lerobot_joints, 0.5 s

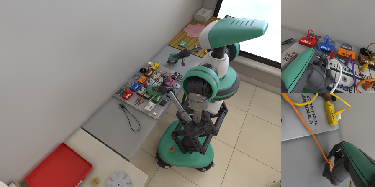R joints 7 76 -39 113 16 -36 29, 435 -372 825, 21 -39 -90, 88 47 0, 3, tips 18 33 106, 19 58 108, 6 45 63, -10 42 56, -22 41 51. L joints -18 12 -26 125 -21 -50 86, 405 56 870, 40 -57 -72, -82 -58 0, 2, tips 18 -34 106, 20 -59 108, 7 -44 67, -10 -42 59, -21 -40 54. Torso joints 323. Base. Camera -98 951 1942, 37 -55 -75, -83 -56 0
{"right_j1.pos": 7.4, "right_j2.pos": 75.9, "right_j3.pos": -39.5, "right_j4.pos": 112.6, "right_j5.pos": 15.6, "right_j6.pos": -36.3, "right_j7.pos": 28.6, "right_grip.pos": 3, "right_thumb_x.pos": 17.7, "right_thumb_y.pos": 33.4, "right_thumb_z.pos": 106.5, "right_index_x.pos": 19.0, "right_index_y.pos": 57.7, "right_index_z.pos": 107.6, "right_middle_x.pos": 6.4, "right_middle_y.pos": 44.9, "right_middle_z.pos": 62.6, "right_ring_x.pos": -10.3, "right_ring_y.pos": 41.9, "right_ring_z.pos": 56.2, "right_little_x.pos": -21.7, "right_little_y.pos": 41.5, "right_little_z.pos": 51.1, "left_j1.pos": -17.8, "left_j2.pos": 12.5, "left_j3.pos": -25.6, "left_j4.pos": 124.9, "left_j5.pos": -20.9, "left_j6.pos": -50.0, "left_j7.pos": 85.6, "left_grip.pos": 2, "left_thumb_x.pos": 18.5, "left_thumb_y.pos": -34.3, "left_thumb_z.pos": 105.5, "left_index_x.pos": 19.6, "left_index_y.pos": -58.7, "left_index_z.pos": 107.8, "left_middle_x.pos": 6.6, "left_middle_y.pos": -44.0, "left_middle_z.pos": 66.8, "left_ring_x.pos": -9.6, "left_ring_y.pos": -41.7, "left_ring_z.pos": 58.9, "left_little_x.pos": -21.2, "left_little_y.pos": -40.3, "left_little_z.pos": 53.6, "t1.pos": 322.7, "forward.pos": 0.0, "left.pos": 0.0, "turn_left.pos": 0.0}

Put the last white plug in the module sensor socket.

{"right_j1.pos": 7.3, "right_j2.pos": 76.0, "right_j3.pos": -39.5, "right_j4.pos": 112.6, "right_j5.pos": 15.6, "right_j6.pos": -36.3, "right_j7.pos": 28.6, "right_grip.pos": 0, "right_thumb_x.pos": 18.4, "right_thumb_y.pos": 37.6, "right_thumb_z.pos": 104.1, "right_index_x.pos": 19.4, "right_index_y.pos": 53.6, "right_index_z.pos": 105.0, "right_middle_x.pos": 6.4, "right_middle_y.pos": 44.8, "right_middle_z.pos": 63.1, "right_ring_x.pos": -10.0, "right_ring_y.pos": 41.7, "right_ring_z.pos": 56.3, "right_little_x.pos": -21.1, "right_little_y.pos": 40.8, "right_little_z.pos": 51.2, "left_j1.pos": -3.6, "left_j2.pos": 11.4, "left_j3.pos": -34.3, "left_j4.pos": 123.6, "left_j5.pos": -22.7, "left_j6.pos": -80.2, "left_j7.pos": 77.6, "left_grip.pos": 9, "left_thumb_x.pos": 17.8, "left_thumb_y.pos": -30.5, "left_thumb_z.pos": 106.0, "left_index_x.pos": 17.3, "left_index_y.pos": -64.3, "left_index_z.pos": 107.5, "left_middle_x.pos": 6.6, "left_middle_y.pos": -43.0, "left_middle_z.pos": 73.8, "left_ring_x.pos": -10.2, "left_ring_y.pos": -40.4, "left_ring_z.pos": 67.1, "left_little_x.pos": -21.3, "left_little_y.pos": -39.7, "left_little_z.pos": 58.5, "t1.pos": 322.8, "forward.pos": 0.0, "left.pos": 0.0, "turn_left.pos": 0.0}
